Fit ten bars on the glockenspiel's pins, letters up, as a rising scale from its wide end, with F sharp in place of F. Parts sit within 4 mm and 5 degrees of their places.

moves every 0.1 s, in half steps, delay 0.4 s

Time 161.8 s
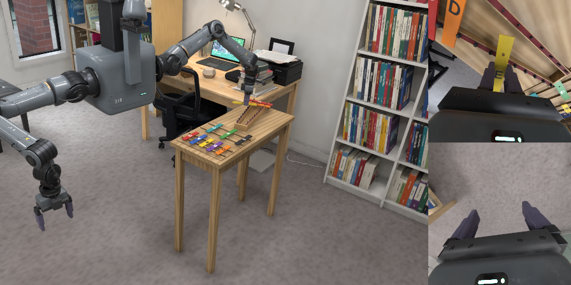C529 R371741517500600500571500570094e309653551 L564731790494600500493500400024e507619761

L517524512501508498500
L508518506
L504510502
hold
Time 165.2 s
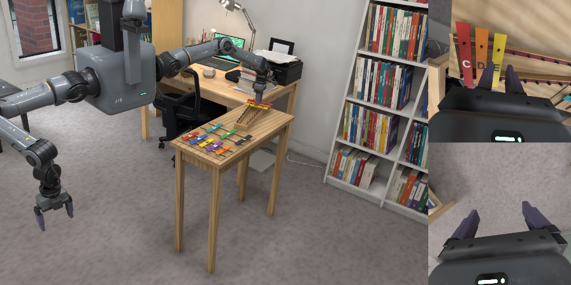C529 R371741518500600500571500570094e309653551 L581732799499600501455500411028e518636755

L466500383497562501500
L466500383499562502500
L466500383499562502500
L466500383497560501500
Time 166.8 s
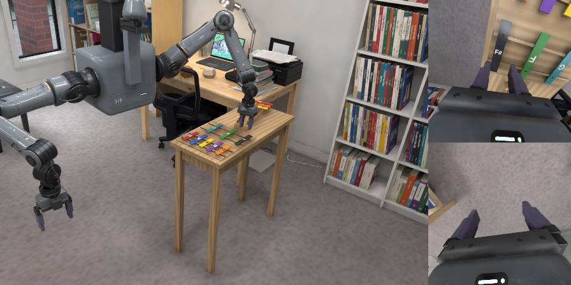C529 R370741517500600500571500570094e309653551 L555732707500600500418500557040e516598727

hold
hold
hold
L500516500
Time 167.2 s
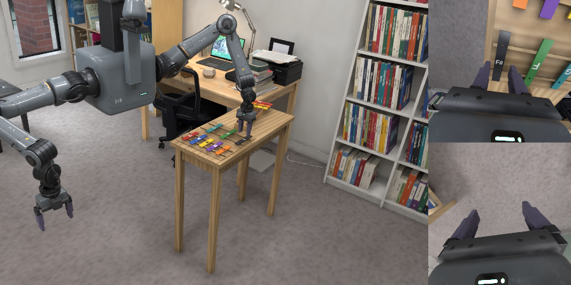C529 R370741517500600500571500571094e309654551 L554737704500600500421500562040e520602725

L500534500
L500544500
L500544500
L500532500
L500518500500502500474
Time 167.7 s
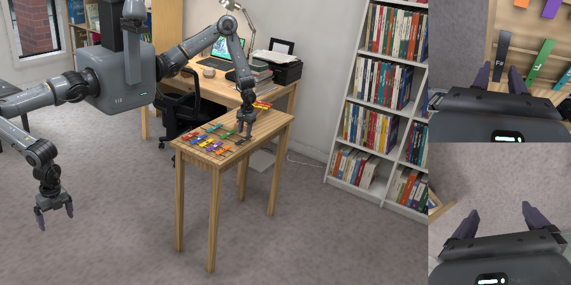C529 R371741517500600500571500570094e309654551 L554740704500600500421500561040e521603725

L502508501
hold
L501500498
hold
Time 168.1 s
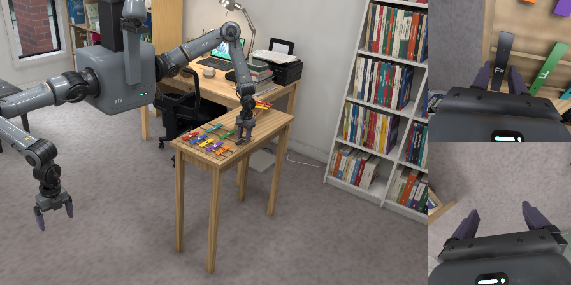C529 R370741517500600500571500570094e309654551 L554748704500600500421500561040e525610724

hold
L500498500
L500486500
L499470502
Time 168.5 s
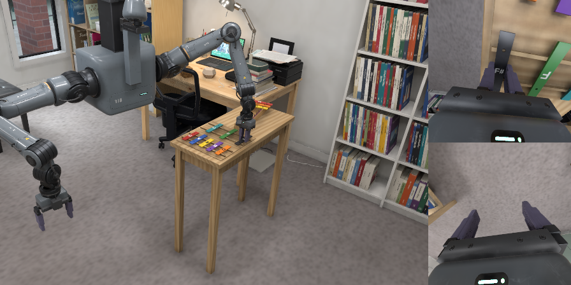C529 R371741517500600500571500570094e309654551 L554748704500600500422500562024e526611724

L500452504500498500500
L502440510500494500500
L509442530500482500500
L514452554499468502500
L522470581499454502500
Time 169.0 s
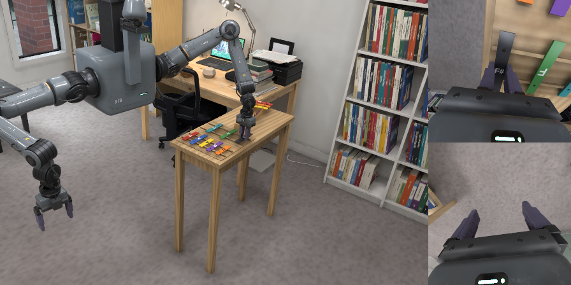C529 R371741517500600500571500570094e309654551 L554744704500600500421500562024e524608725

L525488602500442500500
L528498612500436500500
L529500615502434501500
L529500615502434501500
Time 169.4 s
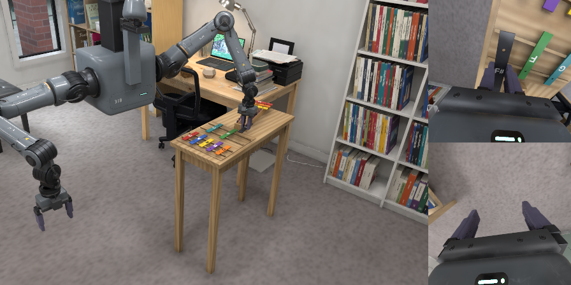C529 R371741517500600500571500570094e309654551 L556732712500600499411500546024e517600730

L531500616501434498500
L531502616501434498500
L529502615502434501500
L529500615502434501500
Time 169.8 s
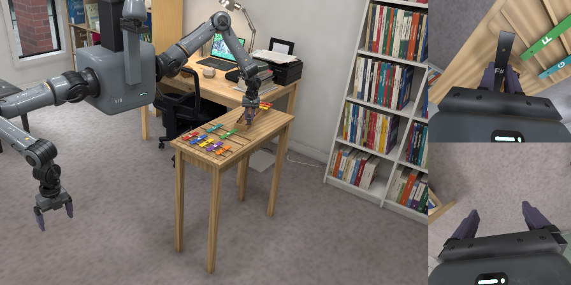C529 R371741517500600500571500570094e309654551 L562731737499600500400499499024e512602741

L530498613501434498500
L528500612501436498500
L527502605500440500500
L522508586500450500500
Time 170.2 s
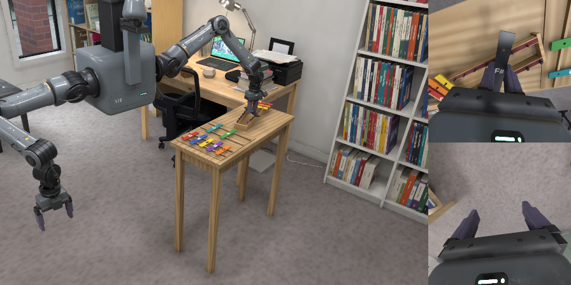C529 R371741517500600500571500570094e309654551 L569731763499600500414499449024e511609750

L518514564503462499500
L511520540503478499500
L505524518500490500500
L501518507
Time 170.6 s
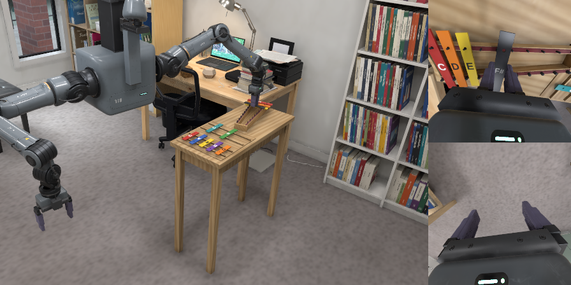C529 R371741517500600500571500570094e309654551 L574732787500600499447499415024e512620756

L501510503
hold
hold
hold
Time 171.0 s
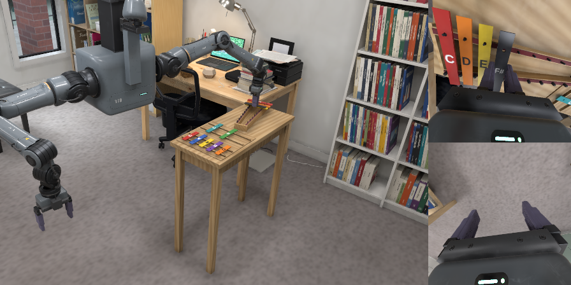C529 R371741517500600500571500570094e309654551 L576736795500600499460499408024e514630758

hold
L500502500
L499506502
L499508502
L500510500
L501510498
L501508498
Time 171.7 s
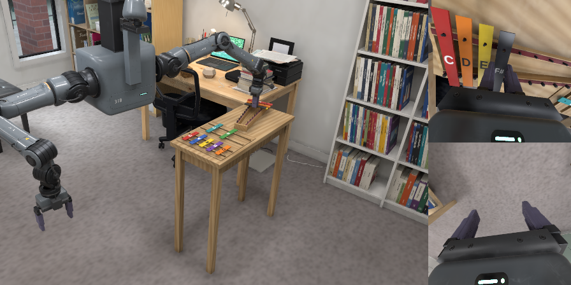C529 R371741517500600500571500570094e309654551 L576737795500600500460500408024e514631758

L500506500
L500508500
L500508500
L500506500
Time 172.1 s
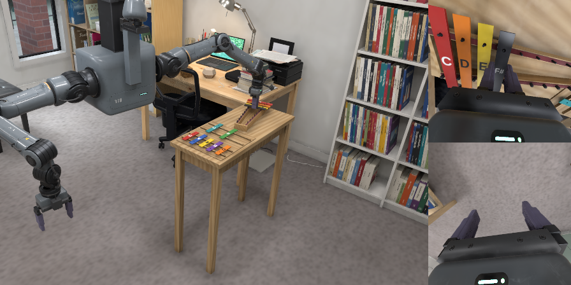C529 R370741517500600500571500570094e309654551 L576739795500600499460499408024e514633758

hold
hold
L500500500500500500510
L500500500500500500504
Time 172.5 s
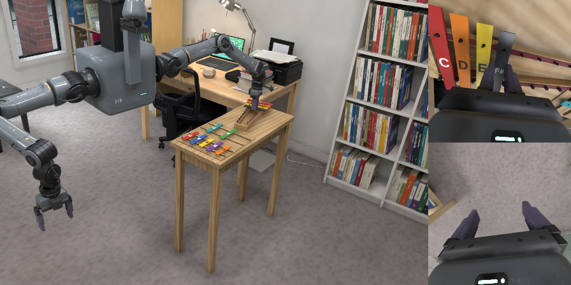C529 R370741517500600500571500570094e309654551 L576741795500600500460500408024e515634758

hold
hold
hold
hold
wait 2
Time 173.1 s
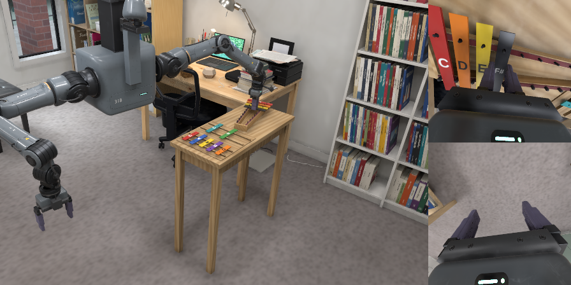C529 R371741517500600500571500570094e309654551 L576741795500600500460500408025e515634758

hold
R500498500 L500498500
R500490500e500488500 L500490500e500490500
R500478500e500476500 L500480500e500478500
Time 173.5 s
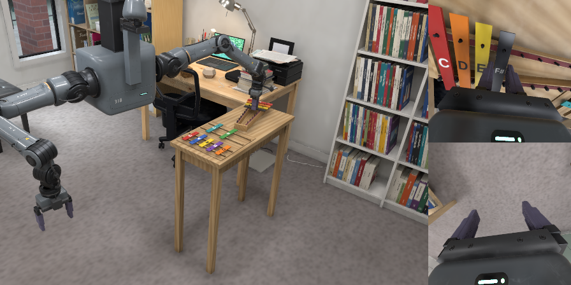C529 R371741517500600500571500570094e309654551 L576741795500600500460500408028e515634758

R500468500e500466500 L502468501e500468500
R500460500e500462500 L500460500e500460500
R500452500e499464502 L500452500e498452499
R500450500e498468504 L500450500e498452499
R500454500e499466502 L500452500e498454499
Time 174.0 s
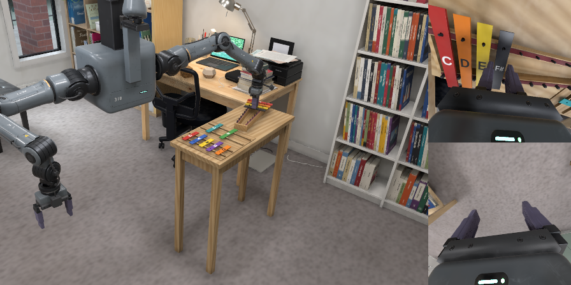C529 R371737517500600500571500570094e309651551 L576738795500600500460500408028e515631758

R500460500e500462500 L500460500e500460500
R500462500e500460500 L500462500e500462500
R500462500e500460500 L500462500e500462500
R500462500e500462500 L500460500e500462500
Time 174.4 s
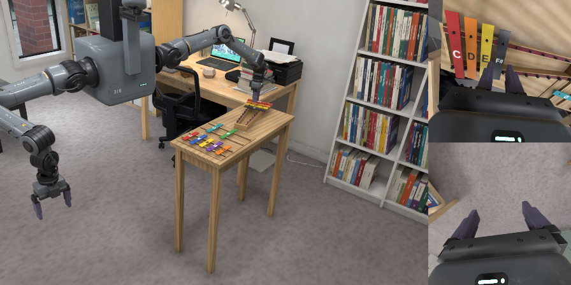C529 R371727517500600500571500570094e309643552 L576727795500600500460500408028e515622758

R500464500e500462500 L500466500e500464500
R500464500e500462500 L500464500e500464500
R500464500e500464500 L500464500e500464500
R500464500e500462500 L502464501e500464500
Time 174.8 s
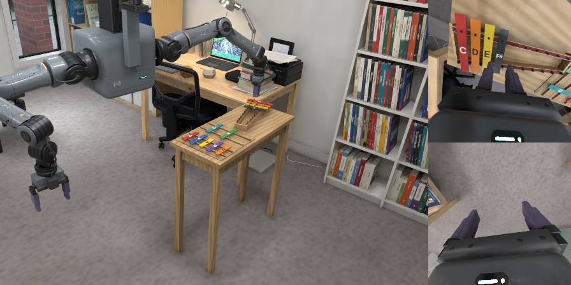C529 R371718517500600500571500570094e309635552 L576718795500600500460500408028e515613758

R500462500e500460500 L500462500e500462500
R500462500e500462500 L500462500e500460500
R499460502e500460500 L500460500e500458500
R500456500e500456500 L500456500e500456500
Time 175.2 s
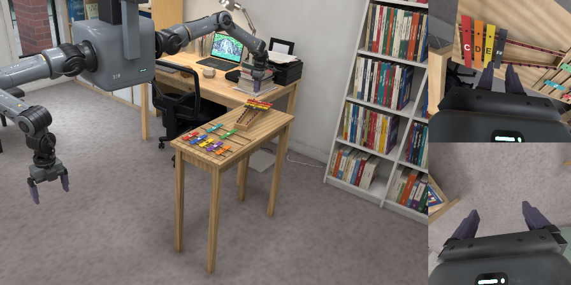C529 R371710517500600500571500570094e309627552 L576710795500600500460500408028e514604758

R500458500e500456500 L500458500e499458502
R500458500e500454500 L500458500e500458500
R500464500e501452498 L500462500e500462500
R500472500e501454498 L500470500e502468501
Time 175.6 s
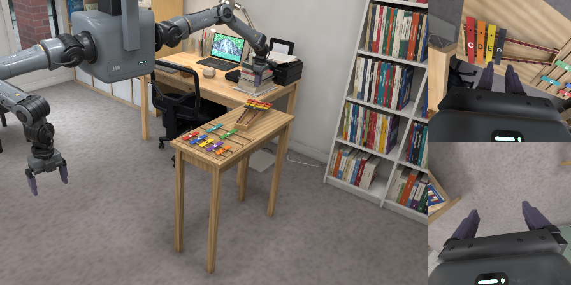C529 R371701517500600500571500570094e309618552 L576701795500600500460500408028e515596758

R500480500e501468498 L500482500
Re500486500
hold
hold
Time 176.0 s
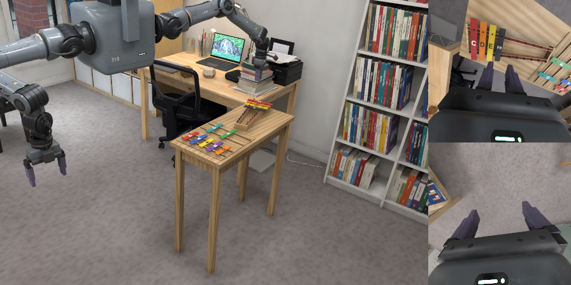C529 R371693517500600500571500570094e309607551 L576693795500600500460500408028e515586758

hold
L496504494500496500512
L488510486500492500500
L471520472501482498500
L453528453500472496500
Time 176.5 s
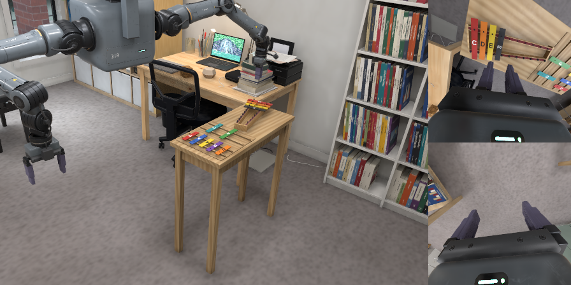C529 R371691517500600500571500570094e309603551 L576691795500600500460500408028e515584758

L436536437498462495500
L425544426498454495500
L420550422500450496500
L419554421500450496500
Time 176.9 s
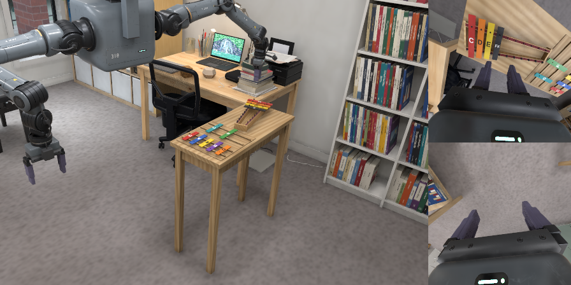C529 R371691517500600500571500570094e309603551 L573694792500600500467500406040e513582759

L420556422500450496500
L421560420500450496500
L419562421500452496500
L419560421502452496500
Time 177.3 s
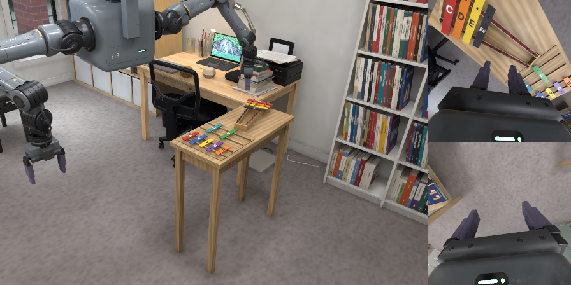C529 R371691517500600500571500570094e309603551 L558703776505600500500500400040e506575764

L420558424502450494500
L421556425502452494500
L426550429503456497500
L435546439503460499500
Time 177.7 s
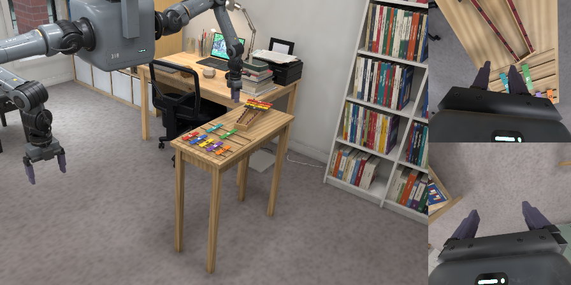C529 R371691517500600500571500570094e309603551 L540717758508600503537500407040e505578766

R500500500 L452538455501470498500
L469532471503482499500
L485522485503490499500
L494514493500496500500
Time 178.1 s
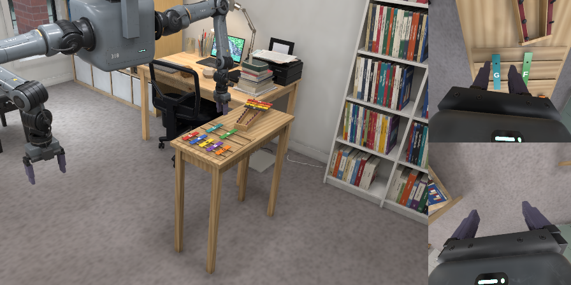C529 R371691517500600500571500570094e309603551 L522729742509599509568500426040e510589764

L499506502
hold
L500500500
hold
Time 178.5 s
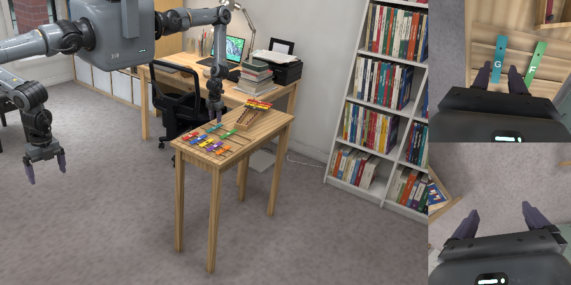C529 R370691517500600500571500570094e309603551 L515736734509599511579500439040e513599762

hold
L500516500
L497534501
L496544500
L500542500
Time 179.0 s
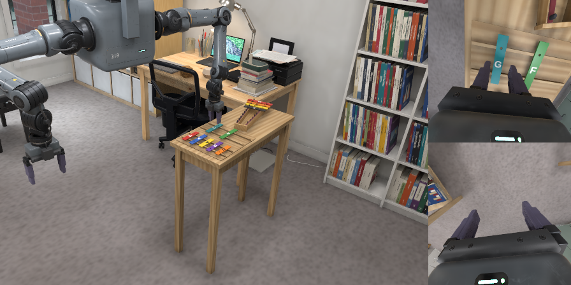C529 R371691517500600500571500570094e309603551 L515737734509599511579500439040e513600762

L503532499
L500520500500500500474
hold
hold
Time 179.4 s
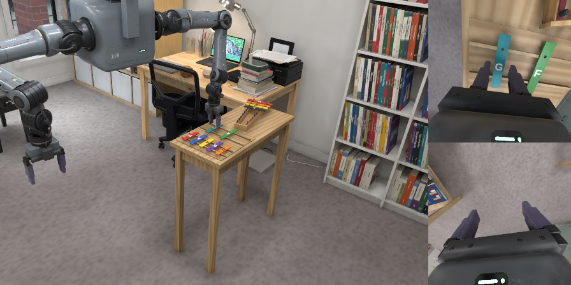C529 R371691517500600500571500570094e309603551 L514743734508599511579500439040e514605760

hold
hold
hold
L500498500
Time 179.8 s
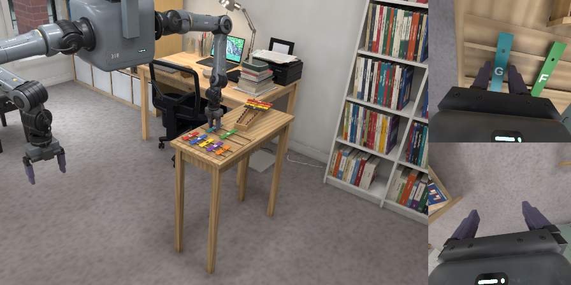C529 R371691517500600500571500570094e309603551 L514748734508599511579500439040e515610759

L500486500
L502470501
L506452502500502500500
L508440506500506500500
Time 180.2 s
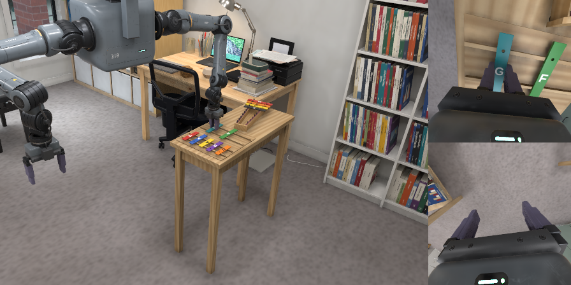C529 R371691517500600500571500570094e309603551 L514748734508599511579500439024e515610759

L522442520500514500500
L539452536500526500500
L562470553500538500500
L578488566500548500500e487472510
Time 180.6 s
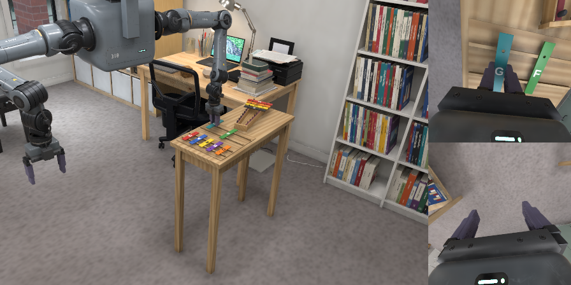C529 R371691517500600500571500570094e309603551 L515740734509599511578500438024e514604761

L586498574500554500500e490488509
L589498577500556500500
L589498577500556500500
L587500577500556500500
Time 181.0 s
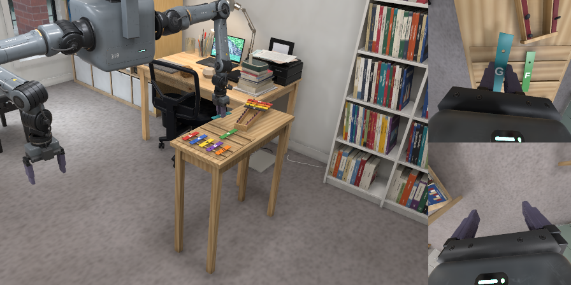C529 R371691517500600500571500570094e309603551 L526731744511599509562500421024e511592764

L585500576500556500500
L585498576501556498500
L584498573499554497500
L579500569501550498500
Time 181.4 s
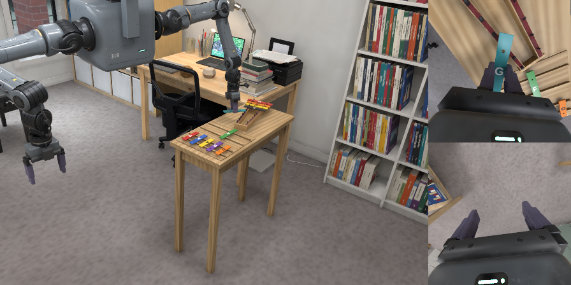C529 R371691517500600500571500570094e309603551 L545731761513599503523500403024e510591764

L564506558501542498500
L549514543500532500500
L529522528500520500500
L516524513501508498500
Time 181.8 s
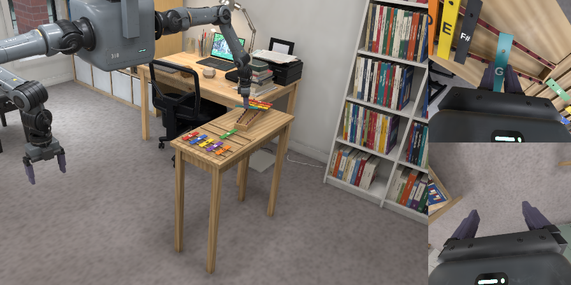C529 R371691517500600500571500570094e309603551 L563731778513599497481500402024e512598762

L507518505503502499500
L502508501
L502502501
hold
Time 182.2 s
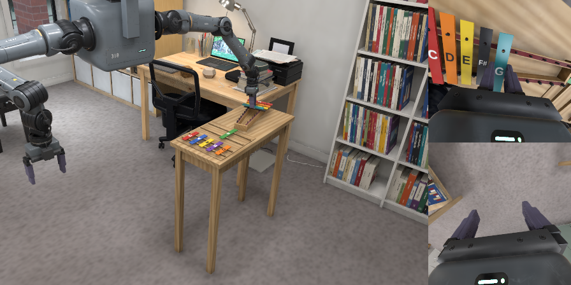C529 R371691517500600500571500570094e309603551 L572735786512599494461499408024e514611759

hold
hold
hold
L499502502
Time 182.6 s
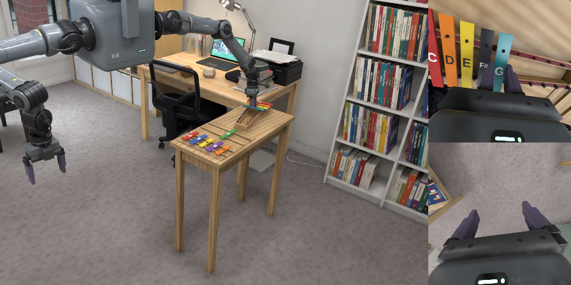C529 R371691517500600500571500570094e309603551 L573737787513599495461500408024e515615758

L499506502
L500508500
L500508500
L500508500
L500510500
L500510500
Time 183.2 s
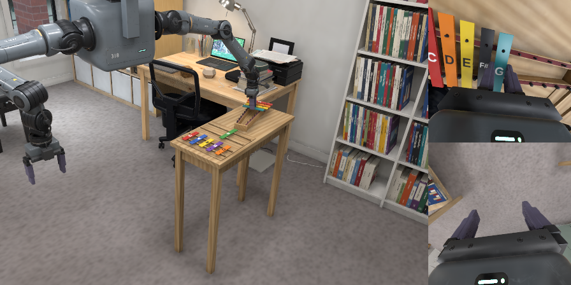C529 R371691517500600500571500570094e309603551 L573737787513599495461500408024e515616757

L500508500
L500506500
L500506500
hold
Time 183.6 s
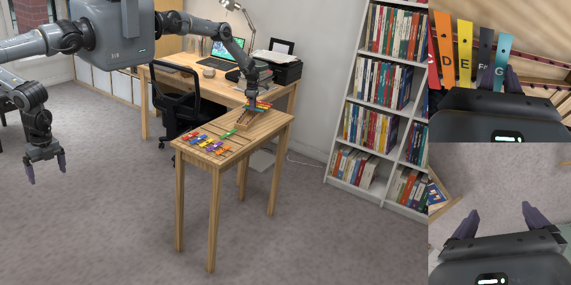C529 R371691517500600500571500570094e309603551 L573739787513599495461500408024e514618757

hold
hold
L500500500500500500510
L500500500498500499504
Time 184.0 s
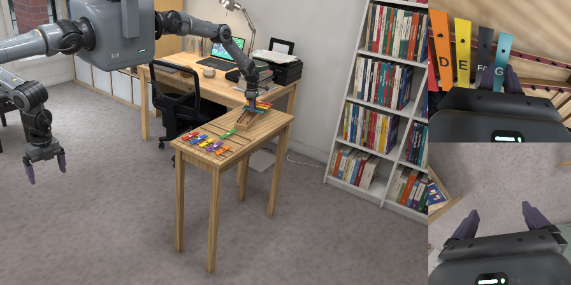C529 R371691517500600500571500570094e309603551 L573741787513599495461500408024e514620756

L500494500
L500482500
L500468500
L500456500503502499500
L488456486502510501512
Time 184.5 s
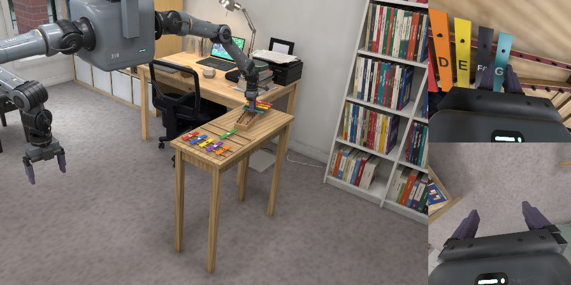C529 R371691517500600500571500570094e309603551 L573741787513599494461500408024e514620756

L469466467501520503500
L449480446501532503500
L431492427501544503500
L420500413500550504500
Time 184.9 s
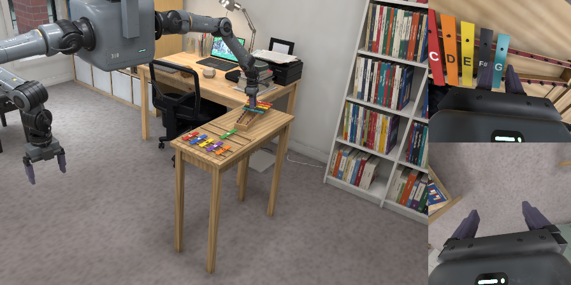C529 R371691518500600500571500570094e309603551 L572734786513599495459501409028e514612759

L417502410502552505500
L415500409503554503500
L415500409503556503500
L415502409503554503500e494486504
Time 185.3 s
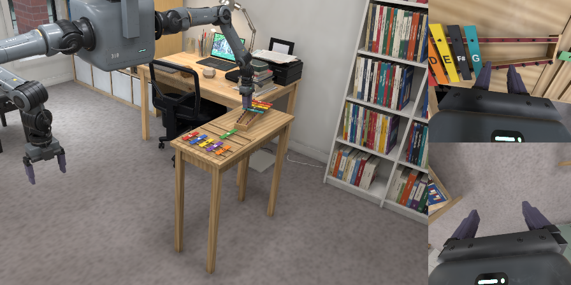C529 R371691518500600500571500570094e309603551 L560730773510599493436501423040e513598762

L415502409504554502500
L417500410504554502500
L416500412504554502500
L417500410504554502500
